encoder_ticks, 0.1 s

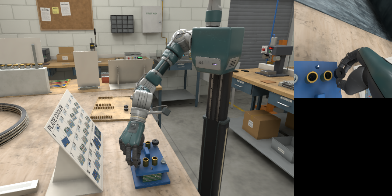R joints 41 14 -49 84 25 -67 23, 610 40 87, 0 0 -100, 91 41 0, 20, tips 15 31 124, 24 68 125, 6 65 125, -9 40 61, -21 41 55. Torso joints 874. Base. Camera 1042 529 545, -67 -67 -32, -71 71 0
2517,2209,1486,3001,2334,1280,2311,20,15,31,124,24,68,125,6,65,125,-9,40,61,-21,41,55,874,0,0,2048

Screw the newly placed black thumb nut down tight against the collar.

2490,2151,1501,3005,2154,1175,2537,7,15,32,124,25,69,125,6,66,125,-9,40,62,-20,40,55,874,0,0,2048
